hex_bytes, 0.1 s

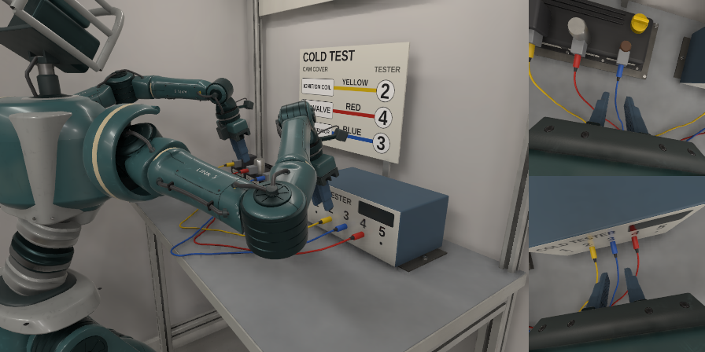R 126 299 770, 30 94 19, 54 -1 -84, 28. L -70 268 1078, 26 95 17, 54 0 -84, 28. Base. Camera 424, 0 29 96, 100 1 0

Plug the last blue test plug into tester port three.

7D780479A800800800BF77D17FA7A2800800800BF7800800800
